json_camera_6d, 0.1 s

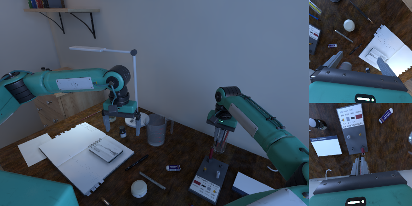R 276 155 736, -1 87 49, -84 -27 48, 5. L -121 102 643, -1 88 48, -98 -10 17, 110. Base. Camera 650, 1 -88 -48
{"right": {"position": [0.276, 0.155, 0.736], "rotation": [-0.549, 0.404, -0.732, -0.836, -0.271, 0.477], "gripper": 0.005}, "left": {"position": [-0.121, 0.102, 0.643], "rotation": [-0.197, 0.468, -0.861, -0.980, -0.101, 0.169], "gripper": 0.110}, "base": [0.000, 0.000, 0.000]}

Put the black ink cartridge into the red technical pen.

{"right": {"position": [0.267, 0.157, 0.746], "rotation": [-0.549, 0.406, -0.731, -0.836, -0.272, 0.477], "gripper": 0.000}, "left": {"position": [-0.121, 0.102, 0.643], "rotation": [-0.197, 0.469, -0.861, -0.980, -0.101, 0.169], "gripper": 0.110}, "base": [0.000, 0.000, 0.000]}
